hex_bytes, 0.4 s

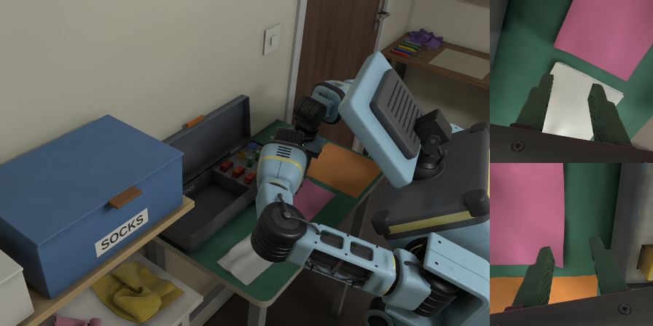R 212 889 1213, -5 100 3, -92 -6 40, 37. L 137 890 1045, -5 100 2, 91 6 -42, 37. Base. Camera 966, 3 59 81, 100 -6 0

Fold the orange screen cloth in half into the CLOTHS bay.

41A7B87FD8868256DCA29BAC9247E27877E36BCA2B800800800
